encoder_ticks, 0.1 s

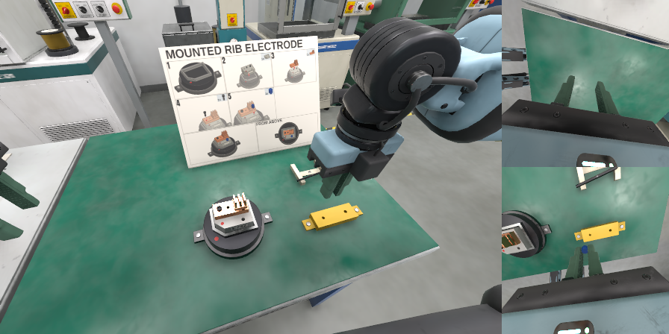R joints 133 48 -83 126 -75 98 -108, 400 -187 119, 0 0 -100, 13 -99 0, 11. L joints 148 66 -95 124 110 -100 -23, 400 298 151, 0 -1 -100, 99 14 0, 40. Torso joints 343. Base. Head -8 46. Camera 215 -12 394, 68 -10 -72, -15 -99 0
3562,2594,1103,3479,1197,3161,814,11,3732,2798,971,3458,3303,914,1789,40,343,0,0,2048,1951,2573

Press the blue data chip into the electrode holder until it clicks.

3568,2481,1103,3447,1203,3145,895,0,3731,2799,970,3458,3301,915,1788,40,344,0,0,2048,1952,2573
